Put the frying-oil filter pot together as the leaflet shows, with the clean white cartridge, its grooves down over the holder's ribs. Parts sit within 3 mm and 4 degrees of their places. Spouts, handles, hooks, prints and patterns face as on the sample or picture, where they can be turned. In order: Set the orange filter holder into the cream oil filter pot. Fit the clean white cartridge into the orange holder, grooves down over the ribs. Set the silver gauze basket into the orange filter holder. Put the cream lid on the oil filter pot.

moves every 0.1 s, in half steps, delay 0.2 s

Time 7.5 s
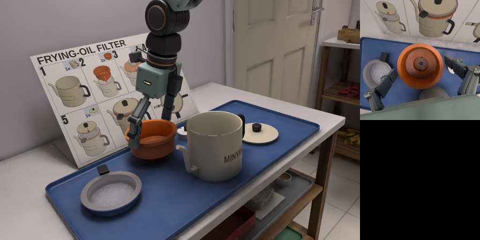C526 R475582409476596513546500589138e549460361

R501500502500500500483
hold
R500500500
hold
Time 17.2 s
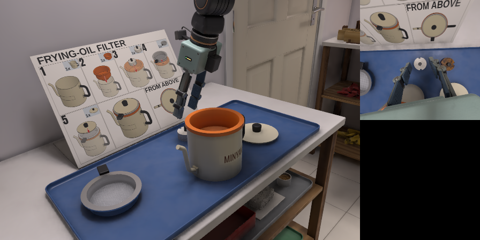C526 R498577431474594521562500578057e560455364

R500504500
hold
hold
R499508496500506500486e488502489
R499516490500510500477e478504484
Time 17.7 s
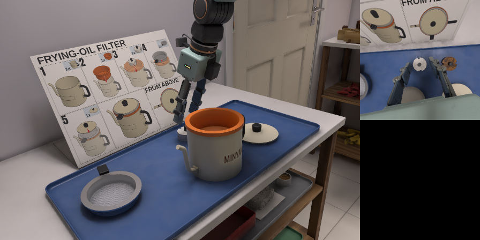C526 R498579431474594521563500578057e559456365

R497522490500510500500e478506487
R499522496500510500500e479508494
R502524499e482510500
R500522500e487510503
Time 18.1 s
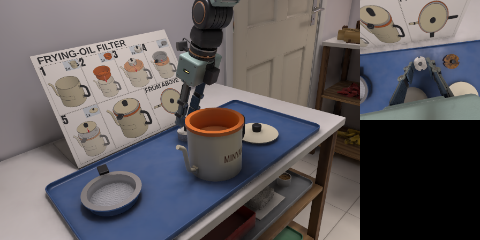C526 R498582429475594523567500574034e555457363

R500516500e493508504
Re497502500
hold
R500500500500500500466
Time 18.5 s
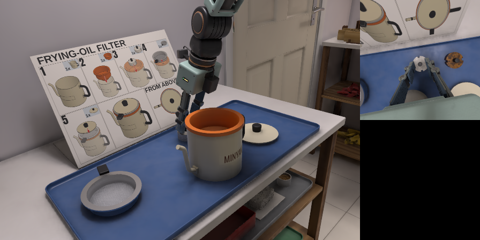C526 R498587429476594523569500573034e552459363

hold
hold
hold
hold
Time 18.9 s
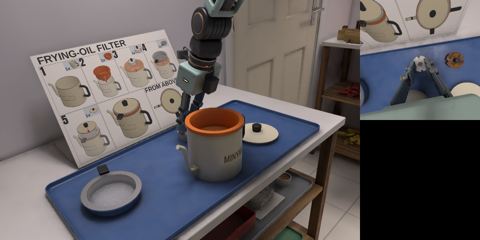C526 R498587429476594523569500573023e552459363

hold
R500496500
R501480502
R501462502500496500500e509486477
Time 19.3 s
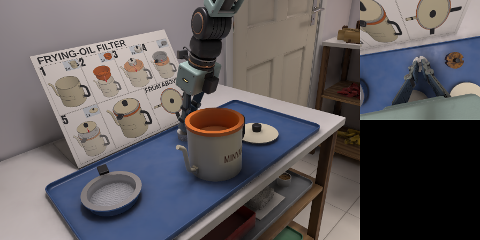C526 R498587429476594523569500573011e552459363

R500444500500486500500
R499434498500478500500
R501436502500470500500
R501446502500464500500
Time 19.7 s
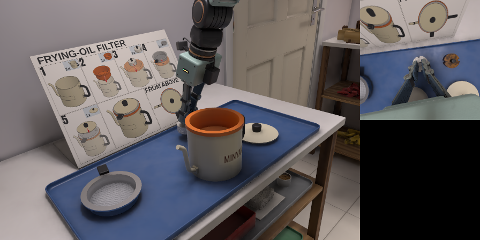C526 R498577429474594522564500577013e557455359

R500452500500464500500
R502454496500464500500
R505456490500462500500
R508458485498462501500
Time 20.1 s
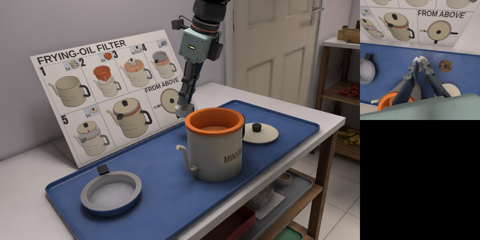C526 R498566429470594514542500591011e564452360

R510464478498464501500
R512468471500464500500
R515474466500464500500
R517480464500464500500
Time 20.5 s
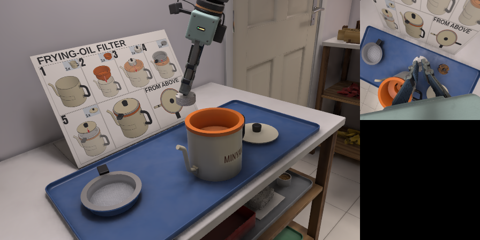C526 R500558426467594506519500598011e569450360

R517484462500464500500
R517486462500464500500
R519490460500464500500
R517494459497462500500
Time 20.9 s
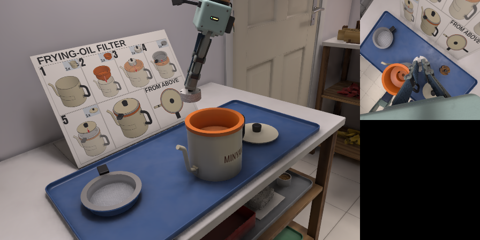C526 R504553417467594497488499599011e575447356

R517496459499462498500
R517498459500462500500
R519500457500464500500
R520502456500466500500
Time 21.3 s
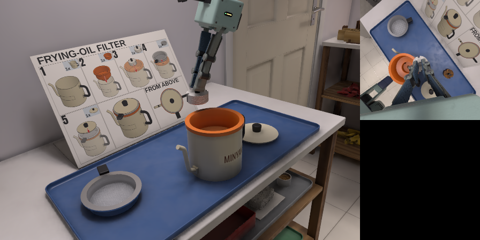C526 R508552408469594487461499592011e578446355

R522502452499468498500
R524506448499472498500
R517520459500482500500
R510538475
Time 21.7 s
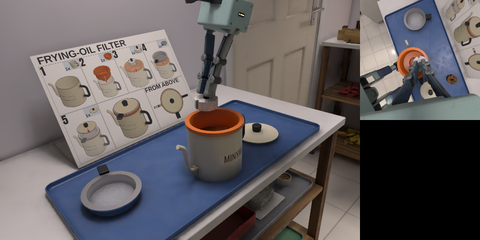C526 R512552398473594480439500580011e581445352

R505550490
R502552499499500498500
R500544500
R500536500
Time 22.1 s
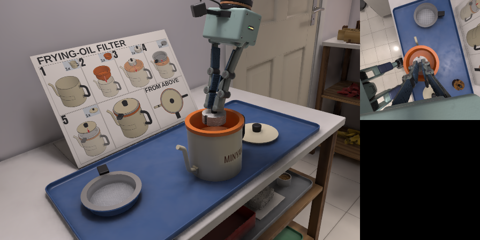C526 R514560393474594478435500576011e579446354

R500520500
hold
hold
hold
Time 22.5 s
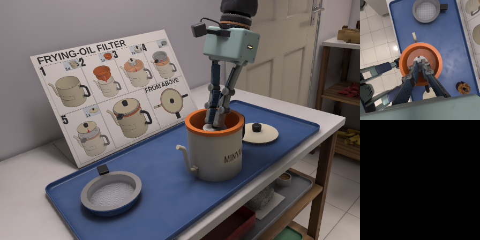C526 R514567393475594478435500576011e576447356

R500502500
R500506500
R500508500
R500510500
R500510500
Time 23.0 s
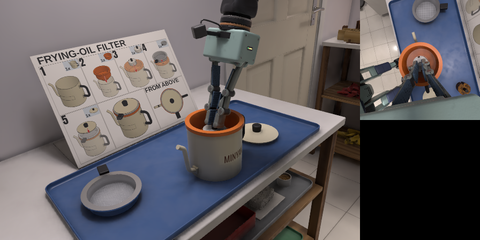C526 R514567393475594478435500576011e576447356

R500512500
R500512500
R500510500
R500510500
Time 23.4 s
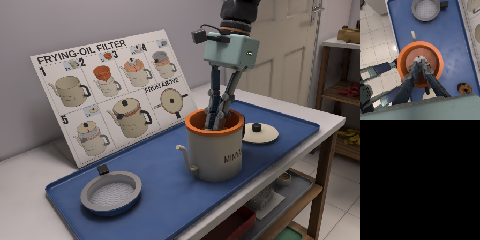C526 R514570393475594478435500576011e575448357

R500510500
R500512500
R500512500
R500510500
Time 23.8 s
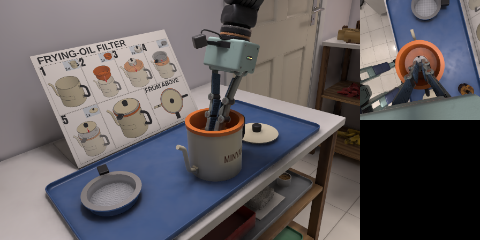C526 R514573393475594478435500576011e574448359

R500508500
R500500500
hold
hold
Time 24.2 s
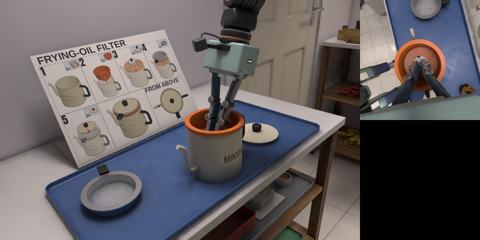C526 R514574393475594478435500576011e573448359

hold
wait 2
R500500500500500500510
R500500500500500500505
hold
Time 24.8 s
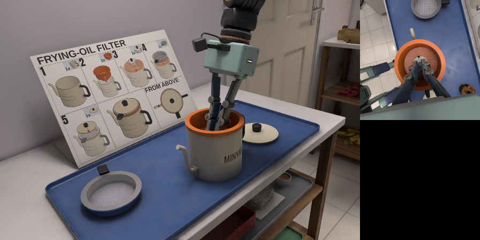C526 R514574393475594478435500576014e573448359

hold
R500494500500500500504
R500476500
R498454501500500500508
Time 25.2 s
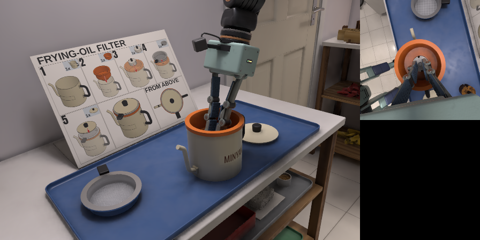C526 R514573393475594478435500576017e574448359

R497438500
R490438498500498500500
R468456496500492500500
R444480496500484500506
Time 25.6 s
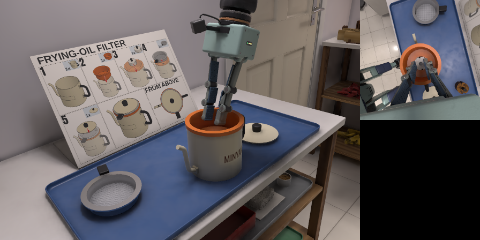C526 R513563393475594479435500576025e577446355

R428496496502474499500
R425502496502466499504
R428504493502462499500
R431504493502462499504
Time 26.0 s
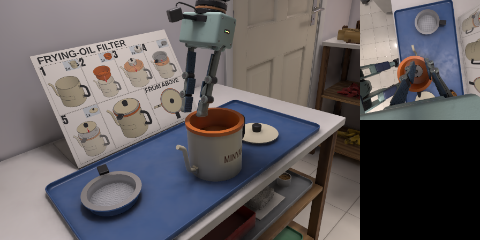C526 R499559393480595475422500563034e570449358

R435502495503462500500
R435502495504462502504
R435502495504462502500
R435502495503462500504
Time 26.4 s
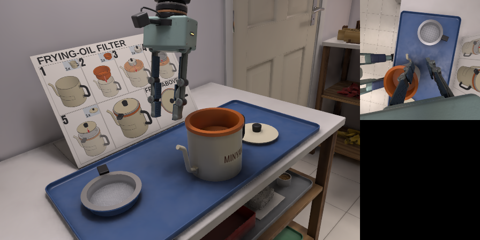C526 R485559392489596473407500538043e557456364

R436504497503462500500
R436506497504462502504
R435508495504462502500
R435512495504462502504
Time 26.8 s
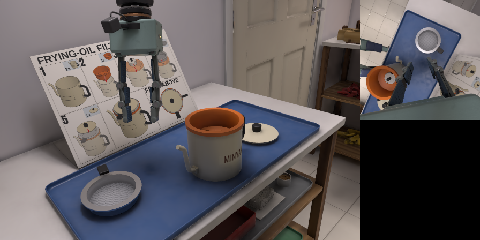C526 R472560391497596473401500513048e548463368

R439520497504462502500
R442524497504462502504
R442534497504462502500
R449544499503464503500
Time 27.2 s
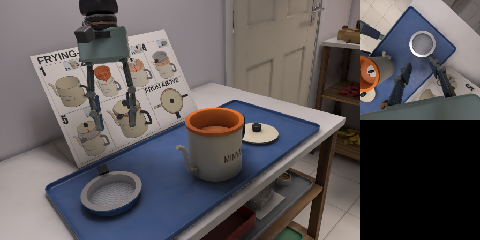C526 R457564390505597476402500480059e532480371

R462558499503470503500
R473562499503478503500
R485556497501488502500
R494540500500494500503
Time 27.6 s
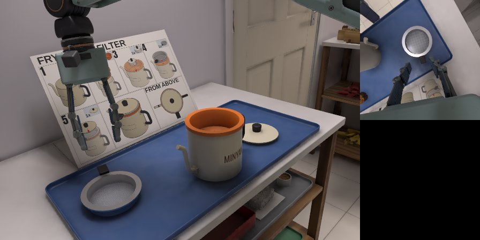C526 R448575390509597480409500458059e522496371

R500520503
hold
hold
hold
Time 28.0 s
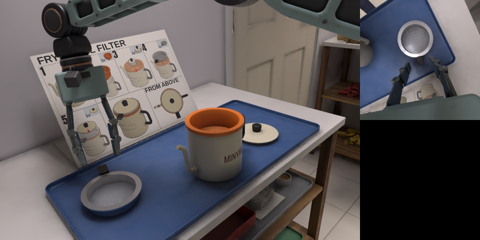C526 R448581390510597480410500456062e521499371

hold
hold
R499510496501500502484
R499522493501500502480
R500530494
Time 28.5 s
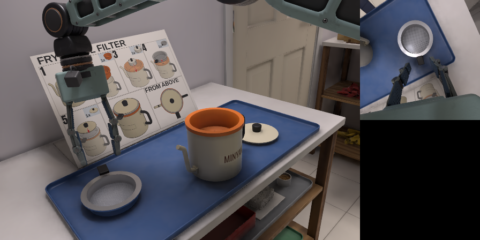C526 R448581390510597480410500456062e521499371

R499532498
R500528500
R500518500
R500508500
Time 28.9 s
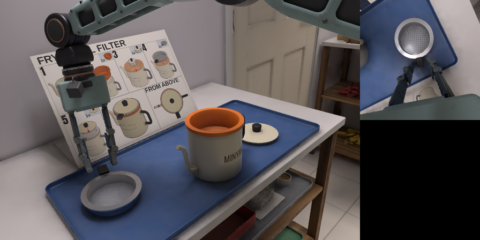C526 R447587389509598480410500456042e521500371

hold
hold
R500500500500500500460
R500500500500500500460
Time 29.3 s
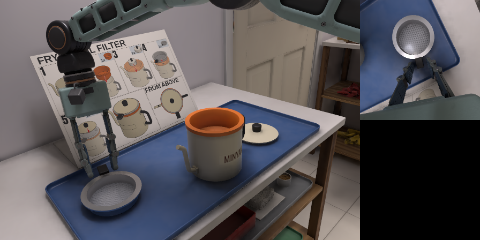C526 R448589389509598480410500456042e520500371

R500500500500500500460
hold
hold
hold
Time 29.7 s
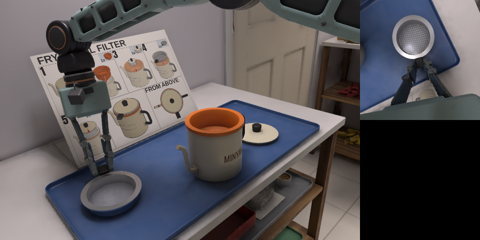C526 R448589389509598480410500456021e520500371

hold
Re495500491
R500502500e487502479
Re487500469
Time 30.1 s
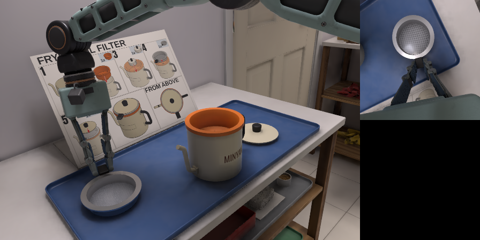C526 R448589389509598480410500456021e520500371

Re485502468
R501502502e487502469
Re485506468
R501502502502500499500e485510468
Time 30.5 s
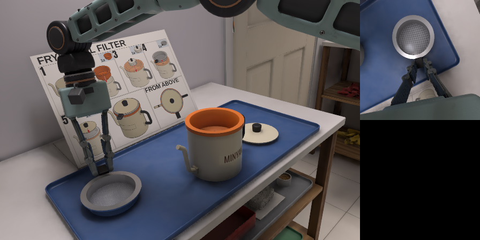C526 R447589389509598480410499456021e517501364

Re485512471
R501504502e487512469
Re487514469
Re485518471
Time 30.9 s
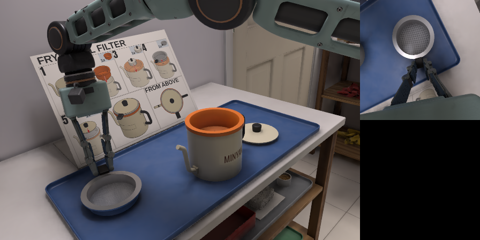C526 R447589389509597480410500456021e515502360

Re486520472
R501504502e486522472
R501492502502502499500e493512480
R503472503e502494487
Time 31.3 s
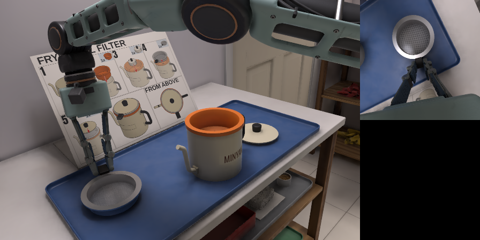C526 R447588389509597480410499456021e512507353

R507456502500510500500e508476488
R515450505500522500500e511460488
R523454509499532498500e515454487
R529460509499536498500e517452483
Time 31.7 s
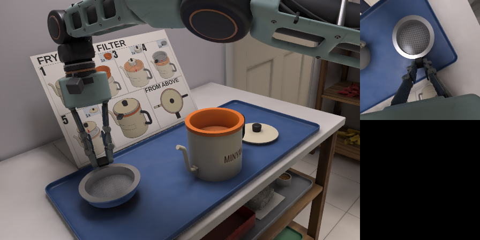C526 R449581390507598480407500464021e513503350

R535468510499536498500e519454476
R538472507500538497500
R536476506500538497500
R538478504499538498500
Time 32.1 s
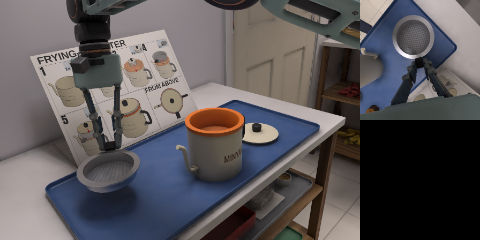C526 R456573391501598478400499491021e516492345

R539478503499538498500
R541478502500538497500
R541480499502538499500e521466466
R543482498500538500500e521468466
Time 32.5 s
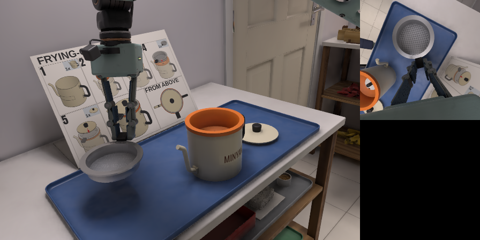C526 R464569392496597478401500517021e520485341

R543482498499538498500
R541482496500538497500
R542484493500538497500
R543484492499538498500
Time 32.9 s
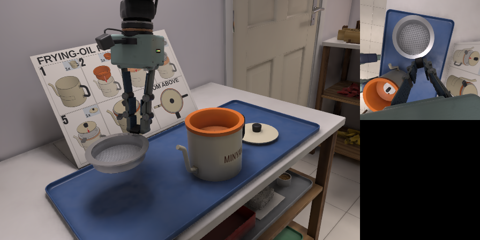C526 R474565392489597481412499548021e526476332

R542486493499538498500
R539488490499538498500e524478464
R539488487502538499500e524482461
R539488487502538499500e527482461
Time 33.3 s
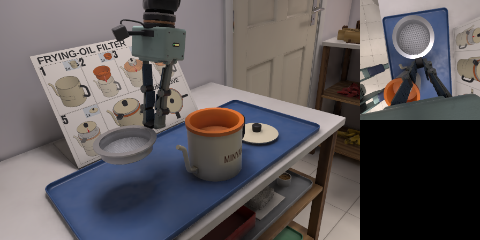C526 R482562390484597484427500568021e531471327

R536488487499536498500e527482464
R535488486499538498500e526486462
R534490484499538498500e526488459
R533490483500538500500e524492458
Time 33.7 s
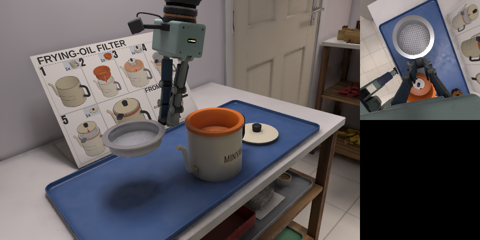C526 R491559387480597490453500588021e538466317

R531490484500538500500
R530492482500538497500
R527492482499538498500
R524494482499538498500
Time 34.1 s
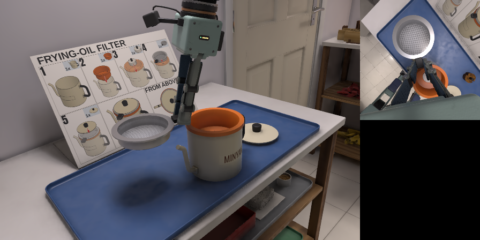C526 R498557383478597496480499598021e544464307

R524494482500536500500
R521494482500536500500e508522448
R520492483500538500500
R517494483499540498500
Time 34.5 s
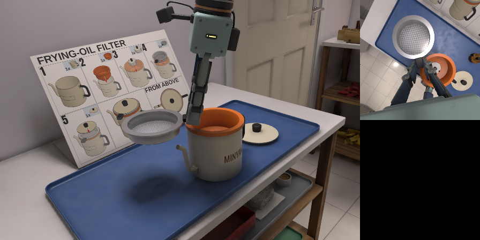C526 R503556379477597502508500600021e547467297

R517494483499538498500
R514494483500538500500
R513494484500538500500
R510494484500538500500
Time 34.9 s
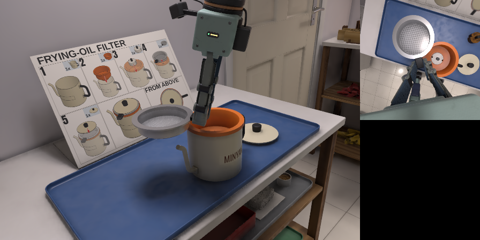C526 R506554375479597508537500593021e548474286

R508492488499538498500
R511492488499538498500
R516490494500536500500
R521490497500532500500
